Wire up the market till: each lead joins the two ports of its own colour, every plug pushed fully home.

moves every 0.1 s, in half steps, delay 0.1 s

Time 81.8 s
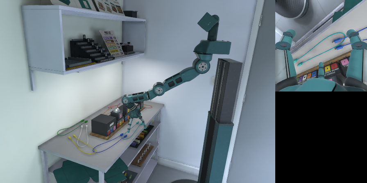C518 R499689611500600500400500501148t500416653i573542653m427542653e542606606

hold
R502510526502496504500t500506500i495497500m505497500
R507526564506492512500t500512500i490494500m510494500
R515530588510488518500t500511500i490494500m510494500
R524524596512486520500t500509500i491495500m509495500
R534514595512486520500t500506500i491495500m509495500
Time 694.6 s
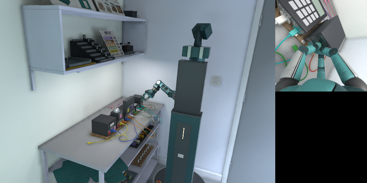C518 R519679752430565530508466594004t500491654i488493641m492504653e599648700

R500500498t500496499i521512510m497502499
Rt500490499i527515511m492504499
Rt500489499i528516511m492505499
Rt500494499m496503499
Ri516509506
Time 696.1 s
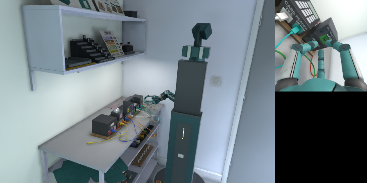C518 R527683749411524540525452584023t500481653i519511653m484510652e615657683

hold
Rt500502500i498499500
Rt500506500i496497500m504498501
hold
Rt500506500i495497500m504498500
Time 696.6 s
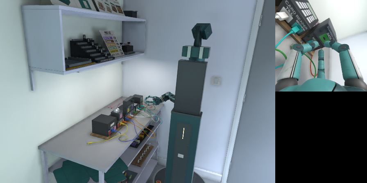C518 R528683748411520540526451583018t500483653i515509653m484509652e616657682

R500500500t500506500i495497500m505497500
Rt500506500i495497500m505497500
Rt500506500i495497500m505497500
Rt500505499i495497499m506497499
Rt500502499i498499499m503499499
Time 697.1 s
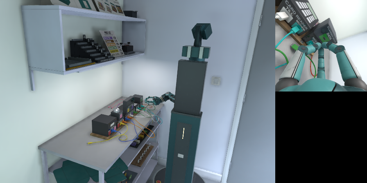C518 R528683748411520540526451583002t500492653i509505653m491505653e616657682

Rt500506497i494496496m506496496
Rm506497497
Ri494497497
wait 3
R498498500502500502500
R498496500502500504500
R498498500502500504500m505497497
Rt500505497i495497497
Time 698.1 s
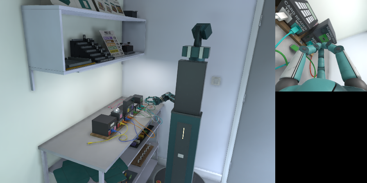C518 R528683748410518540527451583000t500493653i507504653m493504653e616657682

hold
R500498500
hold
R496500502t500504498
R492502504m504498498
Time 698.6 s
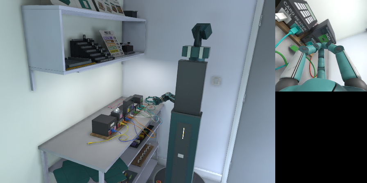C518 R528683748410517540528451583000t500493653i507504653m493504653e616657682

R492502504
hold
Ri496498498
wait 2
R498498502
R494498504
R494498502
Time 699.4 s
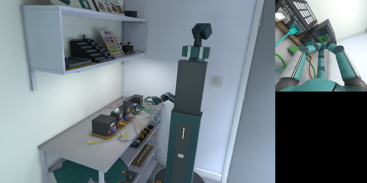C518 R526683749410517540528451583000t500493653i507504653m493504653e615657683

hold
hold
R510494496
R522490492t500501498i499499498m501499498
R526488490t500492499i506503499m494503499
